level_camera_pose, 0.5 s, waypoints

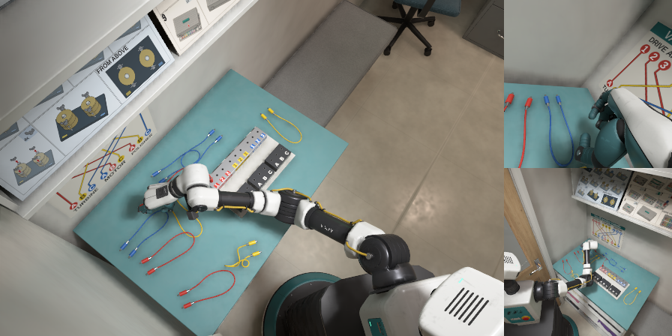R -250 1141 348, -21 97 -9, -96 -22 -18, 14, tips 18 27 106, 17 67 107, 7 44 74, -10 40 66, -21 39 59. Base. Camera 1272, 5 91 41, 100 -5 0
R437785337479597491404478482014t500500500i500500500m500500500r500500500l500500500 B500500500

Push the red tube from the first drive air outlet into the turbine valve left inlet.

R430795347471594479412483543014t500500501
